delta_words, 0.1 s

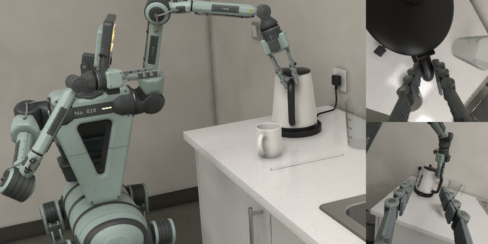R -126 354 1752, 89 4 46, 46 -7 -88, 53. L 320 440 1855, 32 94 -10, 91 -33 -27, 24. Camera 642, -2 28 96, 100 8 0

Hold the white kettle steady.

R right 45 down 24 away 16 tipaway 1 L left 12 away 5 cw 8 close 24
